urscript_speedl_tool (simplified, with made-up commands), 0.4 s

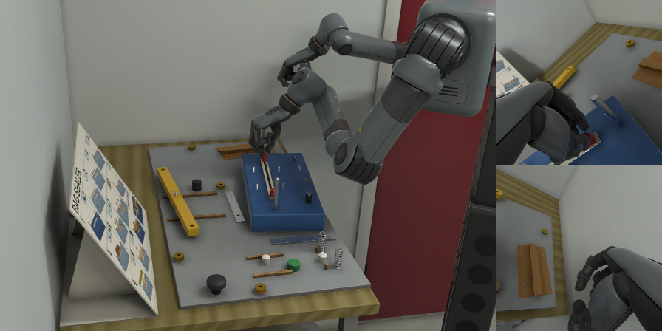R 164 632 1859, 0 100 0, -94 1 35, 4, tips 17 32 108, 25 61 109, 6 44 75, -13 40 66. L 70 728 1615, 1 100 0, 100 -1 9, 5, tips 17 -37 123, 24 -58 125, 6 -57 124, -13 -41 65. Base. Camera 840, 1 44 90, 100 -3 0

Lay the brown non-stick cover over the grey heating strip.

right: speedl(in_tool([0.002, 0.002, -0.001, 0.00, 0.00, 0.00]), a=5)
right: rq_move(245)
right: set_thumb([0.000, 0.000, 0.000])
right: set_index([0.000, 0.000, 0.000])
right: set_middle([0.000, 0.000, 0.000])
right: set_ring([0.000, 0.000, 0.000])
left: speedl(in_tool([-0.002, -0.001, -0.007, 0.00, 0.00, 0.00]), a=5)
left: rq_move(222)
left: set_thumb([0.000, 0.000, 0.000])
left: set_index([0.001, 0.003, -0.002])
left: set_middle([0.000, 0.000, 0.000])
left: set_ring([0.000, 0.000, 0.003])
set_base([0.000, 0.000, 0.002])
